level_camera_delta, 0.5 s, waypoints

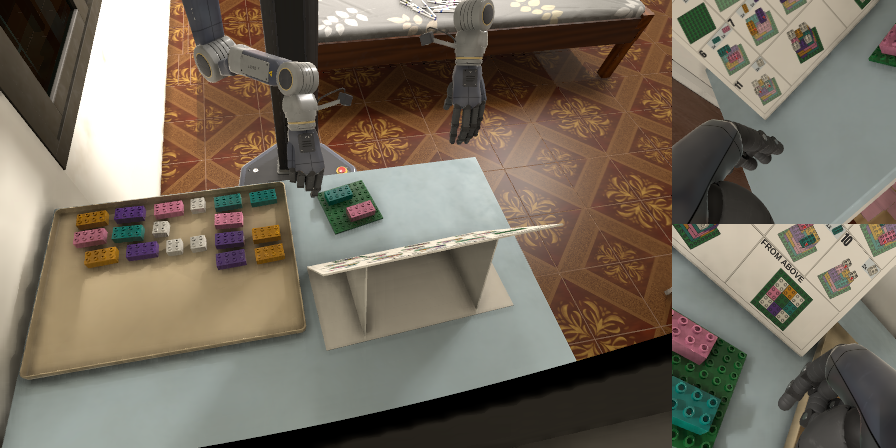R -32 755 602, -7 100 -5, 25 -3 -97, 23, tips 15 21 124, 15 73 125, 6 44 74, -10 40 66, -21 39 59. L 311 704 768, 0 100 0, -3 0 100, 96, tips 15 12 123, 21 -106 124, 4 -106 125, -12 -107 122, -28 -104 102. Base. Camera 836, 3 84 55, 100 -4 0

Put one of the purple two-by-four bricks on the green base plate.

R329510395501509512499t500500501i500500500m500500500r500500500l500500500 L500500500500500500500t500500500i500500500m500500500r500500500 B500500500
